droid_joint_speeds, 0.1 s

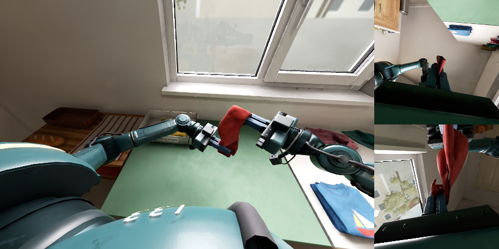R joints 68 55 -81 123 -60 -1 -53, 449 -12 391, 40 92 0, -91 39 -15, 4. L joints 43 34 -56 90 132 -60 97, 425 -4 246, -21 -97 -14, 98 -21 0, 5. Torso joints 471. Base. Head 22 42. Camera 107 31 626, 69 28 -67, 38 -93 0

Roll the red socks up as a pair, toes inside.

[0.03, 0.00, -0.04, 0.01, 0.01, -0.02, 0.00, 1.00, 0.06, -0.02, -0.02, -0.05, -0.02, -0.13, 0.00, 0.94, 0.000, 0.000, 0.000, 0.00, 0.00, 0.00]
